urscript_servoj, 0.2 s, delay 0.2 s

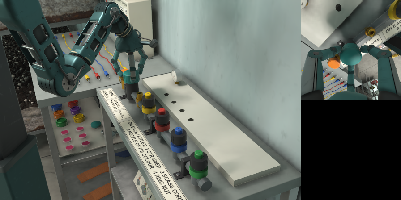R joints 16 11 116 -9 -88 -168, 454 -129 969, 0 0 -100, -86 52 0, 57, tips 0 -37 152, 32 19 152, -32 18 152. Torso joints 766. Base. Camera -560 -566 1468, 82 30 -48, 32 -95 -5
servoj([0.2867, 0.1843, 2.0296, -0.1630, -1.5336, -2.9377])
rq_move(156)
set_thumb([0.000, -0.037, 0.152])
set_index([0.032, 0.019, 0.152])
set_middle([-0.032, 0.018, 0.152])
set_torso([0.766])
set_base([0.000, 0.000, 0.0000])

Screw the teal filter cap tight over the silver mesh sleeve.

servoj([0.2279, 0.2077, 1.9909, -0.3876, -1.6012, -2.6439])
rq_move(195)
set_thumb([0.000, -0.008, 0.141])
set_index([-0.003, -0.002, 0.134])
set_middle([0.003, -0.002, 0.134])
set_base([0.000, 0.000, -0.0002])
